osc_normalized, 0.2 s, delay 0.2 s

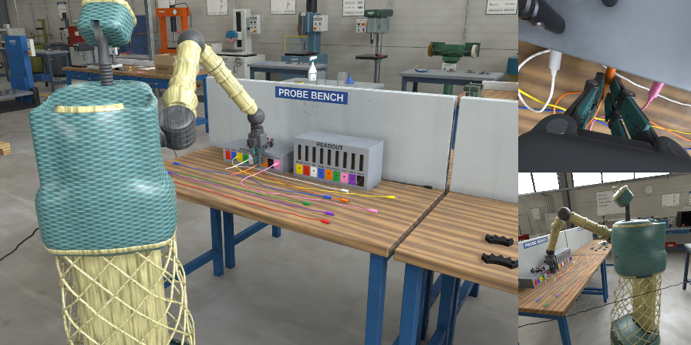R 664 -575 63, 5 -5 -100, -67 -74 1, 13. Base. Camera -1618 -339 774, 94 -10 -32, -11 -99 -2

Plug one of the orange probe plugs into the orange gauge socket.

[0.000, 0.000, 0.000, 0.003, 0.002, 0.000, 0.58, 0.000, 0.000, 0.000]
